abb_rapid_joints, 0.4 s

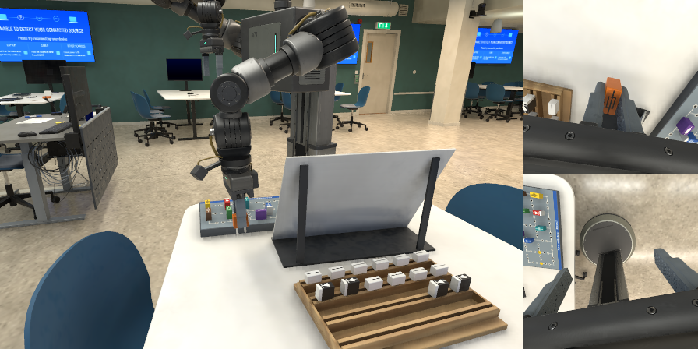R joints 119 14 -79 143 -76 31 -135, 300 -99 455, 0 0 -100, 0 -100 0, 110. L joints 83 53 -110 79 -67 0 -79, 508 488 145, -4 4 -100, -28 -96 -3, 16. Torso joints 830. Base. Camera 817 1072 479, -50 -80 -32, -85 53 0
T_ROB_R: MoveAbsJ [119.3,14.5,-79.5,143.1,-75.7,30.6,-134.6], vmax, fine, tool0;
T_ROB_R: g_MoveTo 110.0;
T_ROB_L: MoveAbsJ [82.8,52.5,-110.4,78.7,-66.8,-0.3,-79.0], vmax, fine, tool0;
T_ROB_L: g_MoveTo 16.3;
Set_torso [830.4];
Set_base [0.0,0.0,0.0];

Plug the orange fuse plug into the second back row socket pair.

T_ROB_R: MoveAbsJ [119.1,14.4,-79.6,143.2,-75.7,30.3,-134.5], vmax, fine, tool0;
T_ROB_L: MoveAbsJ [81.5,53.4,-109.2,102.1,-67.4,-10.8,-62.9], vmax, fine, tool0;
T_ROB_L: g_MoveTo 0.3;
Set_torso [831.9];
